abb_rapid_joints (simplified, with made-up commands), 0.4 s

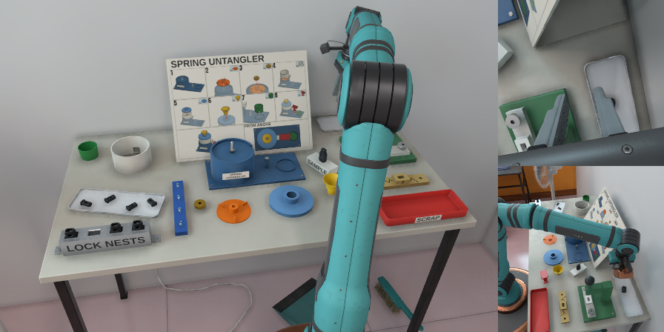R joints 33 11 89 11 84 70, 667 -345 140, 4 20 -98, 97 -26 -1, 31. Base. Camera -351 371 771, 74 -30 -60, -38 -93 0
MoveAbsJ [33.1,11.3,88.7,11.0,84.0,70.3], v10, fine, tool0;
g_MoveTo 31.1;
Set_base [0.0,0.0,0.0];

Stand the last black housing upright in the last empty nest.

MoveAbsJ [34.6,16.5,90.4,6.0,73.2,85.0], v300, fine, tool0;
